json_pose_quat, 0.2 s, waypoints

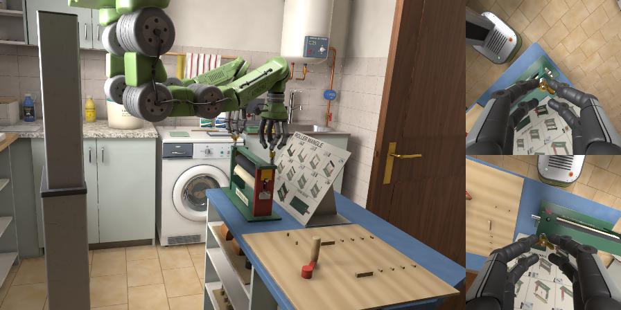R 545 -86 272, 2 0 -100, -19 98 -1, 15, tips 18 -15 147, 18 16 146, -18 16 147, -18 -16 146. L 545 217 273, 0 0 -100, 78 63 0, 15, tips 18 16 146, 18 -15 147, -18 -15 147, -18 16 146. Base. Camera -118 -1154 524, 42 88 -23, 91 -42 6
{"right": {"position": [0.545, -0.086, 0.272], "rotation": [0.009, -0.095, 0.995, -0.002], "gripper": 0.015, "thumb": [0.018, -0.015, 0.147], "index": [0.018, 0.016, 0.146], "middle": [-0.018, 0.016, 0.147], "ring": [-0.018, -0.016, 0.146]}, "left": {"position": [0.545, 0.217, 0.273], "rotation": [0.002, -0.432, -0.902, -0.001], "gripper": 0.015, "thumb": [0.018, 0.016, 0.146], "index": [0.018, -0.015, 0.147], "middle": [-0.018, -0.015, 0.147], "ring": [-0.018, 0.016, 0.146]}, "base": [0.000, 0.000, 0.000]}

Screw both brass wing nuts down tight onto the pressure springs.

{"right": {"rotation": [0.009, -0.347, 0.938, 0.001], "middle": [-0.018, 0.015, 0.147]}, "left": {"rotation": [0.001, -0.187, -0.982, 0.000], "index": [0.018, -0.016, 0.146], "middle": [-0.018, -0.015, 0.146], "ring": [-0.018, 0.017, 0.146]}}
